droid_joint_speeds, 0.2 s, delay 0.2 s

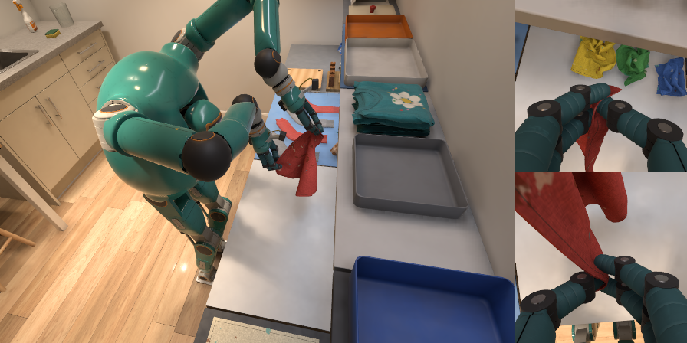R joints 100 50 -88 128 -109 77 18, 393 -67 218, 35 3 -93, -7 -100 -6, 0, tips 0 -3 145, 12 2 146, -12 4 147. L joints 131 37 -105 103 -99 57 17, 510 -41 351, 60 -11 -79, 6 -98 18, 0, tips 0 2 144, 12 0 146, -12 -1 146. Torso joints 485. Base. Camera 526 -729 877, -20 67 -71, 97 22 -7

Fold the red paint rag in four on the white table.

[-0.12, 0.32, 0.15, -0.06, 0.54, -0.26, -0.56, 1.00, 0.000, 0.000, 0.000, 0.000, 0.000, 0.000, 0.000, 0.000, 0.000, -0.14, -0.01, 0.05, -0.06, -0.01, -0.16, -0.01, 1.00, 0.000, 0.000, 0.000, 0.000, 0.000, 0.000, 0.000, 0.000, 0.000, 0.000, 0.000, 0.000, 0.00]
